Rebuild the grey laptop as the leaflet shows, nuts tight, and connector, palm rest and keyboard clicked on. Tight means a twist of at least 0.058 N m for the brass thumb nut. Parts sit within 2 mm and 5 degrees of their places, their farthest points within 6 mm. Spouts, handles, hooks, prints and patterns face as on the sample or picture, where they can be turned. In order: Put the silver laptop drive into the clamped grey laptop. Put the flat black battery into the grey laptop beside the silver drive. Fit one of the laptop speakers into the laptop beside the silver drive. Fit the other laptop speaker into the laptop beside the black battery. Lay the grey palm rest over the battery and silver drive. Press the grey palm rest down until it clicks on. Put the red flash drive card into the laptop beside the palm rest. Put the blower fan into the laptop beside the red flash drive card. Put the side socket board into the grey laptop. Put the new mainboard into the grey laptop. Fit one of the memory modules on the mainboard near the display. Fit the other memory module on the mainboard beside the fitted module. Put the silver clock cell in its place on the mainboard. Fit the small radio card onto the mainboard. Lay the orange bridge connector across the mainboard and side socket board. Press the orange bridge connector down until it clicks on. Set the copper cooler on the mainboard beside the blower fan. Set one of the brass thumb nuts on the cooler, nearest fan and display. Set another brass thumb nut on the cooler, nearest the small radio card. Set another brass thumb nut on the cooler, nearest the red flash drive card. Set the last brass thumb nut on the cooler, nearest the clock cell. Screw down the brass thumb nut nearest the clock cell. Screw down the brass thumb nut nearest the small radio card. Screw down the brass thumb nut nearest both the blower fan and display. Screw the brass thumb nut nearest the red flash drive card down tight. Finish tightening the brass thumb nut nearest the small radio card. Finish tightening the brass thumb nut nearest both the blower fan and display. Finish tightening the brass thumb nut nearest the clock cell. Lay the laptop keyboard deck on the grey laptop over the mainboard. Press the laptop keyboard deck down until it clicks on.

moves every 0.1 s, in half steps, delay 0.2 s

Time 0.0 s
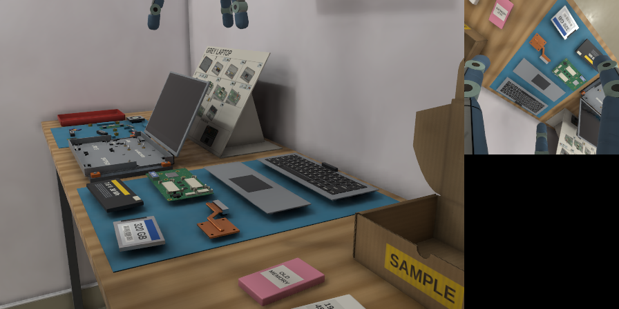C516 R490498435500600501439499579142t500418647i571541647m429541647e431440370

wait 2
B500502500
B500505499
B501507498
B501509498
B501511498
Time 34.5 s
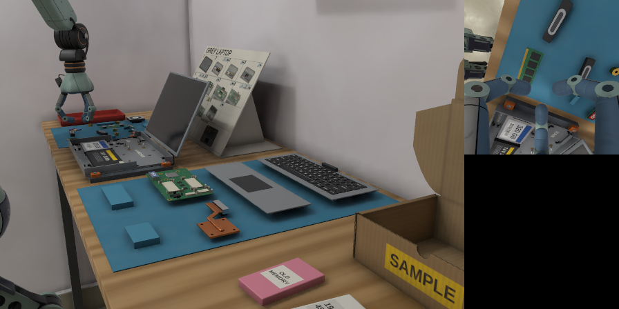C516 R382572596500600499593500538032t500476633i521512632m479512632e366447537

R477518537503502500500
R486514523
R492510512
R497506506
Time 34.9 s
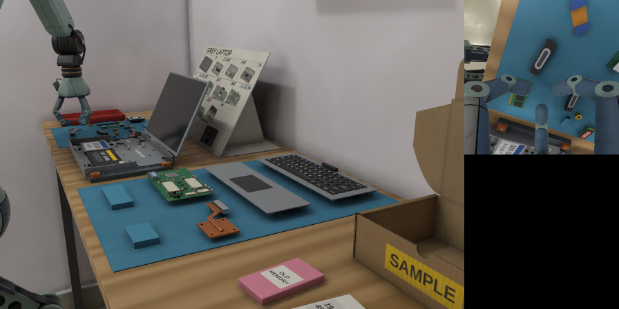C516 R377576604500600500593500537032t500476633i521512632m479512632e365450544

hold
hold
hold
R496504504
R490508507
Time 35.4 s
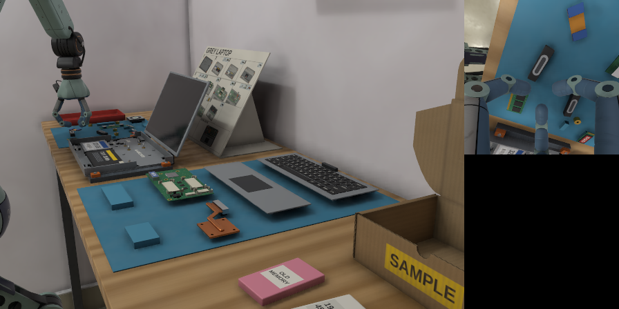C516 R377576605500600500593500537032t500476633i521512632m479512632e365451545

R484514509
R481518512
R485522511
R490522507
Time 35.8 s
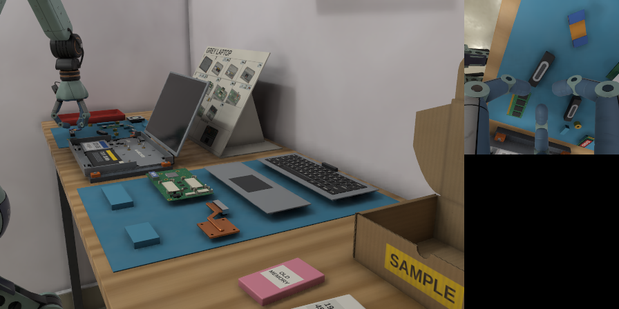C516 R374579606500600500593500537032t500476633i521512632m479512632e365452548

R497516503
R500510500
hold
hold
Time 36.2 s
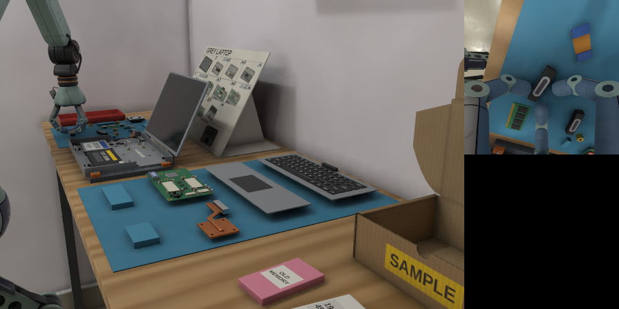C516 R372583608500600500593500537032t500476633i521512632m479512632e365454551

hold
Rt500505500i496498500m504498500
hold
Rt500504500i496498500m504498500
Rt500504500i496498500m504498500
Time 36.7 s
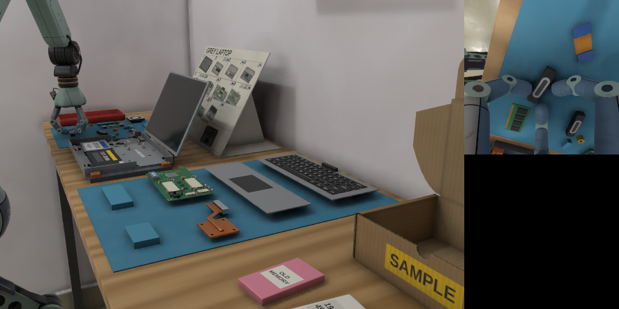C516 R372583608500600500593500537026t500480633i518510633m482511632e365454551

Ri496498500m504498500
Rt500504500i496498500m504497500
Rt500499500i496497500m504497500
Ri501500500m504497500
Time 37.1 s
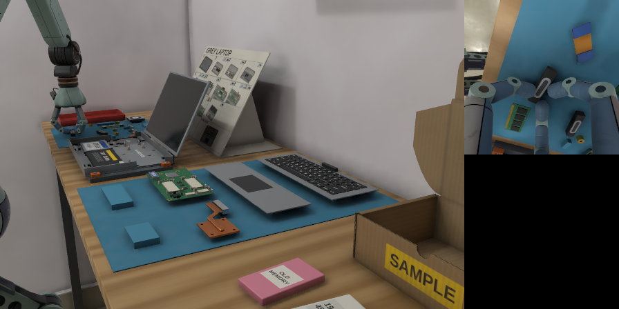C516 R372583608500600500593500537018t500483633i514509633m486509633e365454551

Rt500499499m505496499
Rm505496499
Rt500503498i497498498m502498498
Ri495497498
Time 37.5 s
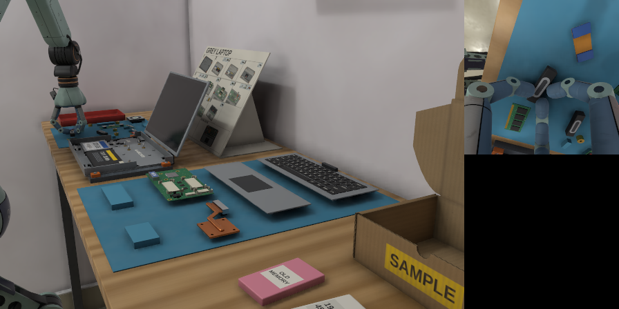C516 R372583608500600500593500537016t500481633i515509633m490507633e365454551

Rt500504499
Rt500503499i498498499
Ri500498500m500497499
hold
hold
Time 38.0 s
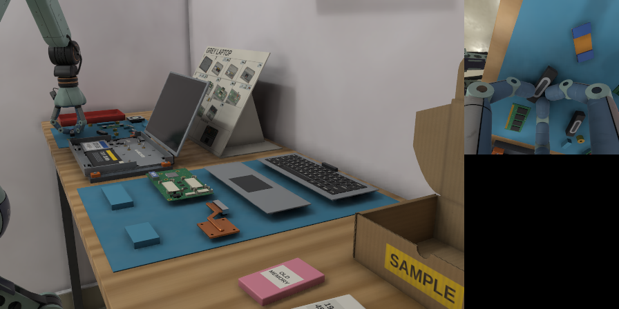C516 R372583608500600500593500537013t500482633i511508632m491507632e365454551

R500498500
R501494499
R505488490497500500500
R508480479
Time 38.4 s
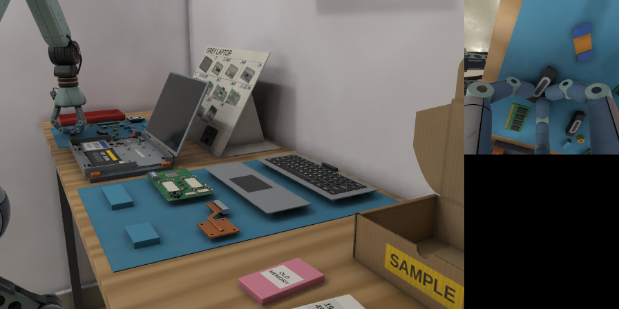C516 R372583608500600500593500537013t500482633i511507632m491507632e365454550

R514470462497498500500
R521462449494498500500
R526464433492498500500
R532468422490498501500
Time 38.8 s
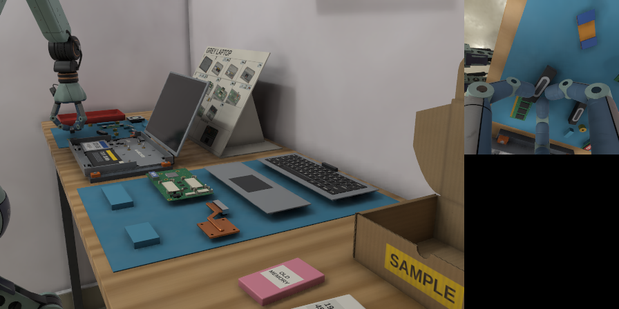C516 R375577601500600498592501538013t500482633i511507632m491507632e365449543

R535474417490498501500
R535482414490498501500
R538492411492498500500
R538502411492498500500
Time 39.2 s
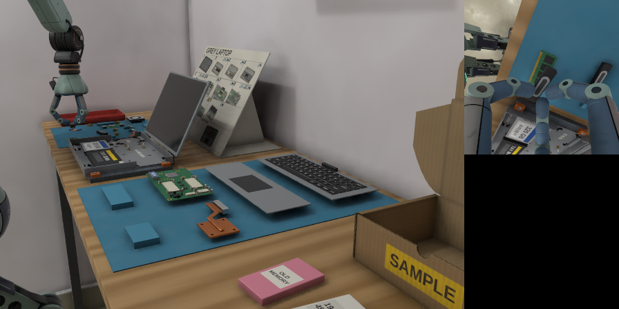C516 R382571584499600492592504539013t500482633i511507632m491507632e364444530

R535508414489498500500
R530510423490498498500
R525512439492498500500
R519512456
